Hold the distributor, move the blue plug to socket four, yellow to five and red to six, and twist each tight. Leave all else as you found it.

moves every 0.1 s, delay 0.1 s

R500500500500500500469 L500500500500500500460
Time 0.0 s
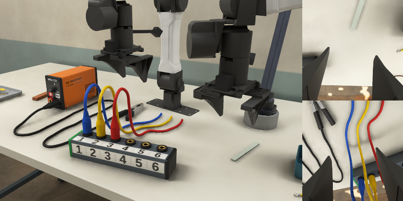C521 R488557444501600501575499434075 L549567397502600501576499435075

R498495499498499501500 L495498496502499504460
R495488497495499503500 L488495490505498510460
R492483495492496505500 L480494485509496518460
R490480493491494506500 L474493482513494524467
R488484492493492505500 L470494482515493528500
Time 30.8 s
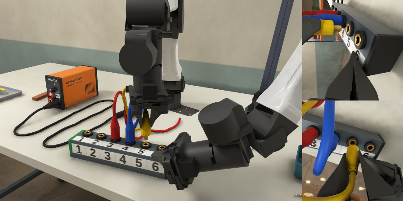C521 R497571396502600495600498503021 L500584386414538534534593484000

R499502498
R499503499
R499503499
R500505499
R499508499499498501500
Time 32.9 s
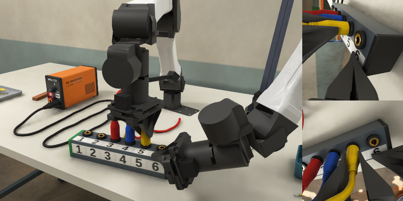C521 R497577395500600496576497435021 L500584386414538534534593484000

R496500500499512500500
hold
R497501507502499500500
R500502507503481501500
R503503506504462501500
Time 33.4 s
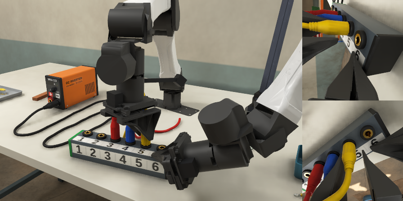C521 R497577393500600493561494421031 L500584386414538534534593484000

R501503505503450502500
R499504505503446503500
R499502506501446503500
R498500504499446504500
R497499504498446504500
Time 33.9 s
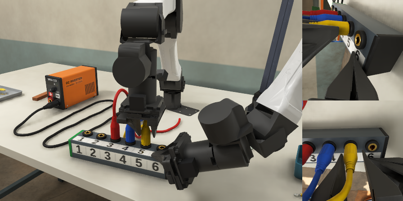C521 R498577395501600494598498481032 L500584386414538534534593484000

R498497504498446504500
R498496502498446504500
R498497501499447504500
R497497501499447504500
R497497500498450503500
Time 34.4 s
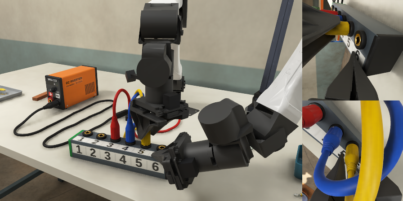C521 R498577396502600494578502562032 L500584386414538534534593484000

R498497500498466502500
R498497499
hold
hold
R493497499499499501500
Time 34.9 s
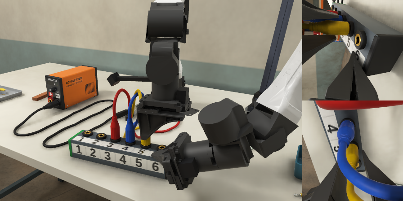C521 R497577396502600495542503591032 L500584386414538534534593484000

R488497499499500502468
R488497499
hold
hold
R491498499500503501500
R495501500502516500500
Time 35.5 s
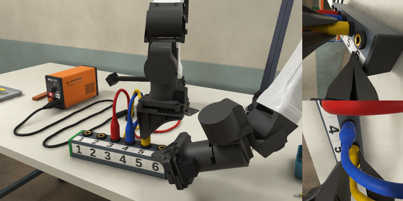C521 R496577396502600495541504591021 L500584386414538534534593484000

R498505500503530500500
R498505499503539500500
R497505499502541499500
R497505499502541499500
R497504498502541499500
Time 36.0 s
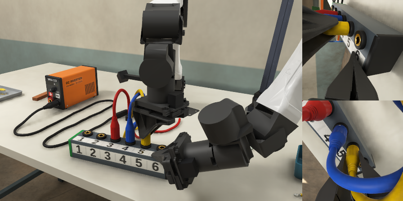C521 R496577396502600497575501566021 L500584386414538534534593484000

R496504498501541499500
R496504498501541499500
R496504497501541500500
R496504497501542500500
R496504497501543499500
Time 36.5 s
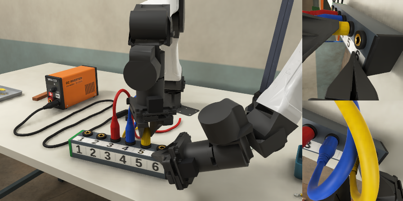C521 R497577396501600497600499509021 L500584386414538534534593484000

R495503497500545499500
R495501497499546500500
R495499499499543500500
R496499501499533500500
hold
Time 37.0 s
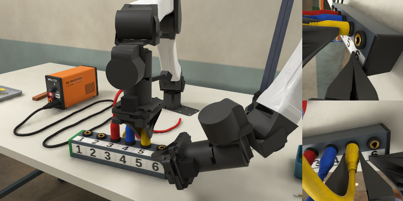C521 R497577395501600495590497457021 L500584386414538534534593484000

hold
hold
hold
hold
R497499503501507500512
hold
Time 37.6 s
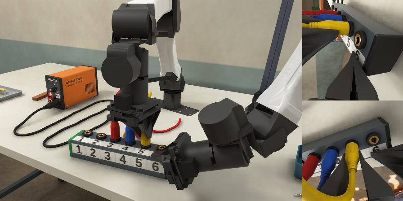C521 R496577394500600494582496442021 L500584386414538534534593484000

hold
hold
R495497501501502501500
R493491492501499501500
R486483483500500501500
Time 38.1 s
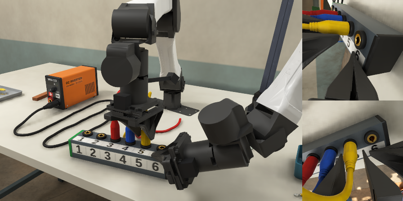C521 R497577393500600493580495440032 L500584386414538534534593484000

R474474479496505501500
R461470486493511502511
R450470500492515502500
R450479515495514501500
R461494528501508500500
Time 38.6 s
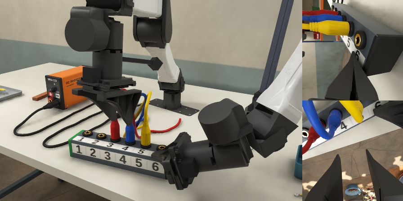C521 R481564388495598482572491431044 L500584386414538534534593484000

R480501534505503498500
R496499533506500498500
R504498525505506498500
R503505514503520498500
R501514508502536497500
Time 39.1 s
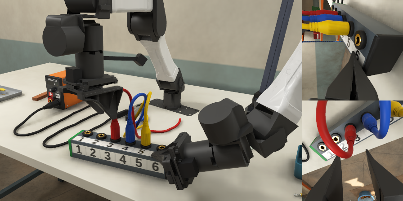C521 R475566399498600492567495426044 L500584386414538534534593484000

R500520506501548497500
R502520506500556497490
R504517505500560498500
R503512504500557499500
R502507502500548499500
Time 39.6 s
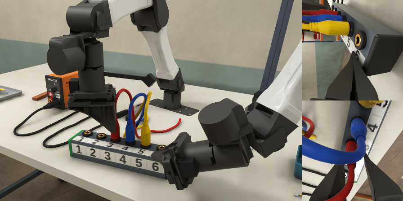C521 R477576402500600496489496401034 L500584386414538534534593484000

R501504502500534499500
R500504502500519500500
hold
hold
hold
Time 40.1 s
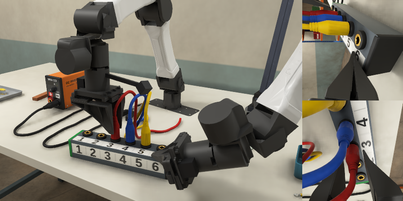C521 R477577402499600495452496413034 L500584386414538534534593484000

R505502498501500498500
R509502495501500497466
R507502495
hold
hold
R506502496501497498500
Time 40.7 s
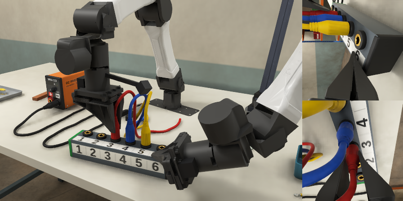C521 R478577402501600496451497413021 L500584386414538534534593484000

R504502497500485498500
R502501498500471499500
R504501498499460500500
R506502498499456501500
R506502498499455501500
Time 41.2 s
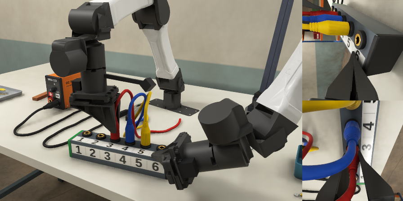C521 R478577402502600497474497403021 L500584386414538534534593484000

R506502499499455501500
R506502499499456501500
R506502499499457501500
R505502498499458501500
R505503498499458500500
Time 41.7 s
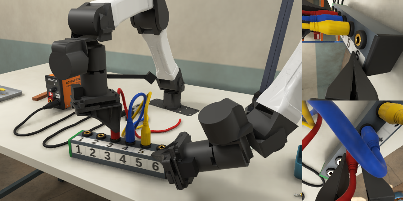C521 R479577402501600496539496408021 L500584386414537534534593484000

R505503498500458500500
R505502499500459500500
R506500500499459501500
R507497502498459501500
R506497501497459501500
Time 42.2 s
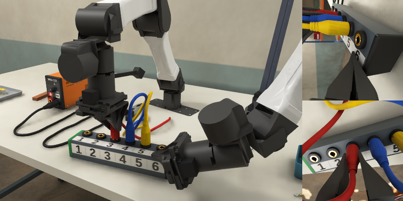C521 R479577403501600496586497449021 L500584386414537534534593484000

R505498500497460501500
R505498500498460501500
R505498500498462501500
R505498500498474501500
hold
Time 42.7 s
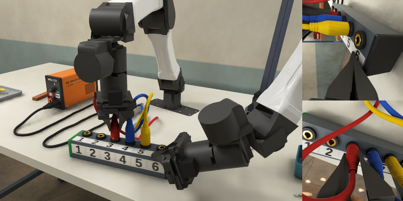C521 R479577403501600494600500510021 L500584386414538534534593484000

R505498499499495499500
hold
R505497499
R504496499499497499500
R501493500498503500500
R497488500498510501500
R496483500497511501500
R496479500496507502500
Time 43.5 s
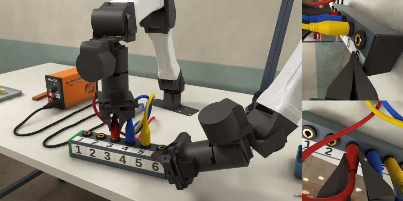C521 R478577404500600494599501510021 L500584386414538534534593484000

R496477499496504502500
R496478500496503502500
R496479500
R497480501
hold
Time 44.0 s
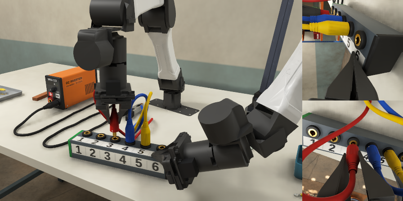C521 R478572404499600492600501504021 L500584386414538534534593484000

hold
hold
R495484501499500501500
R494478507500500501500
R498475523499500501500
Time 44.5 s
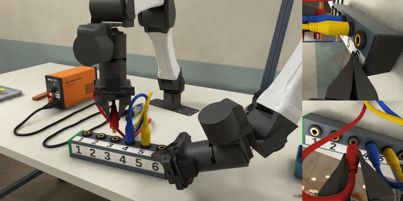C521 R478569404499600493600501504021 L500584386414538534534593484000

R506480541498500501500
R518484554497499501500
R529490554
R539496545498499501500
R548501532500500500500
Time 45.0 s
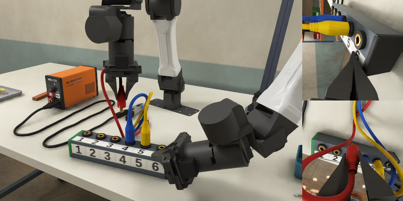C521 R482563419499600492600501504021 L500584386414538534534593484000

R554503510502500499500
R556503493503500499500
R556501482502500499500
R553499477502500500500
R544496466502501500500
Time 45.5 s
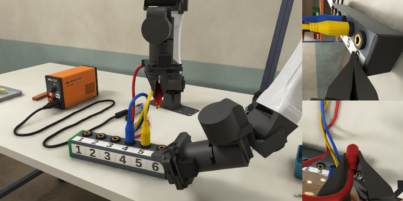C521 R508564425502600494600499505021 L500584386414538534534593484000

R531496456
R507497451501500499500
R486499450
R472502451499500500500
R467506455497500500500
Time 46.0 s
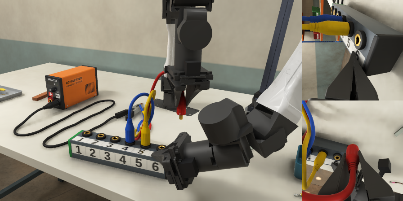C521 R517563405503600495600497505021 L500584386414538534534593484000

R473513468499500500500
R481518483503500499500
R489515493502500499500
R493508496499499500500
hold
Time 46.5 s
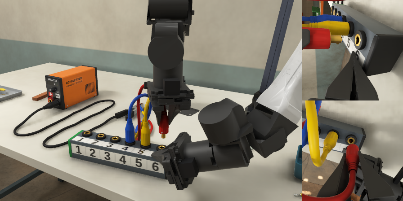C521 R507568392503600495600497504021 L500584386414538534534593484000

hold
R499499499
hold
hold
R500500498498499501500
